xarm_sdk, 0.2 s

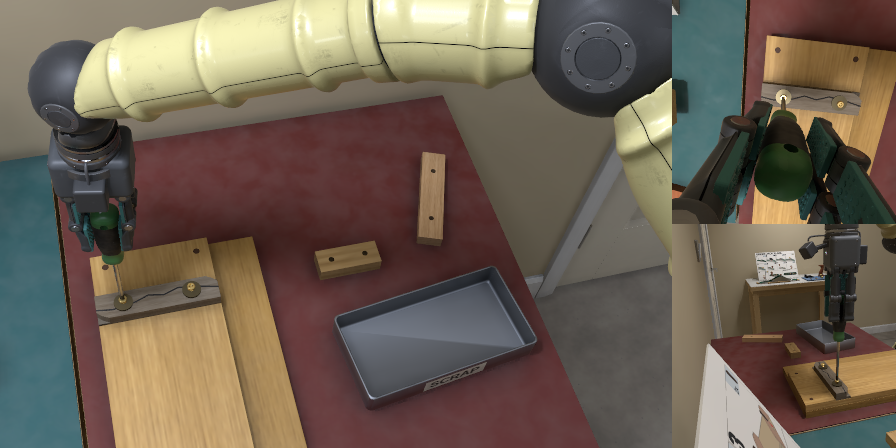R 846 94 233, 1 0 -100, -57 -82 -1, 31. Base. Camera 274 316 1099, 39 -41 -82, -64 -77 8
arm.set_servo_cartesian([846.0, 93.7, 233.0, -179.6, -0.4, -34.8])
arm.set_gripper_position(234)
base.move(0.0, 0.0, 0.0)

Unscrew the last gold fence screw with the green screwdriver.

arm.set_servo_cartesian([846.3, 94.6, 228.8, -179.6, -0.4, -8.3])
arm.set_gripper_position(0)
